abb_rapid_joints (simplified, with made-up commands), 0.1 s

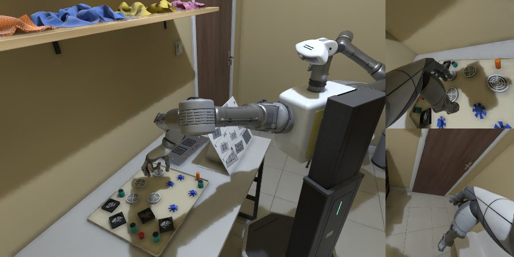R joints -14 85 51 127 91 -91 31, 427 -522 362, 0 0 -100, 100 0 0, 104, tips 9 -10 133, 25 112 135, 7 113 135, -11 113 131. L joints 74 127 -101 122 -122 66 -76, 302 640 125, 0 0 -100, -17 -99 0, 69, tips 12 -8 134, 25 -94 136, 6 -94 135, -11 -44 71. Torso joints 662. Base. Camera -539 856 819, 78 -38 -49, -46 -89 -5
T_ROB_R: MoveAbsJ [-14.0,85.1,51.4,127.3,90.6,-91.1,30.6], v10, fine, tool0;
T_ROB_R: g_MoveTo 103.7;
T_ROB_R: Set_thumb [8.8,-9.9,133.1];
T_ROB_R: Set_index [24.9,112.2,134.9];
T_ROB_R: Set_middle [6.5,112.7,135.3];
T_ROB_R: Set_ring [-11.4,113.1,131.3];
T_ROB_L: MoveAbsJ [74.1,126.9,-100.6,122.3,-121.8,66.0,-75.6], v10, fine, tool0;
T_ROB_L: g_MoveTo 69.1;
T_ROB_L: Set_thumb [11.7,-8.4,133.9];
T_ROB_L: Set_index [25.5,-93.6,135.5];
T_ROB_L: Set_middle [6.4,-93.6,135.3];
T_ROB_L: Set_ring [-10.6,-43.5,71.3];
Set_torso [661.5];
Set_base [0.0,0.0,0.0];

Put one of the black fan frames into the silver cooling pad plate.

T_ROB_R: MoveAbsJ [-14.0,85.2,51.4,127.3,90.6,-91.1,30.7], v10, fine, tool0;
T_ROB_L: MoveAbsJ [73.5,129.9,-104.9,118.6,-122.2,62.2,-75.7], v300, fine, tool0;
T_ROB_L: g_MoveTo 69.4;
T_ROB_L: Set_thumb [11.5,-8.2,133.9];
T_ROB_L: Set_index [25.7,-94.0,135.5];
T_ROB_L: Set_middle [6.4,-93.8,135.3];
T_ROB_L: Set_ring [-11.4,-43.5,71.5];
Set_base [0.0,0.1,0.0];
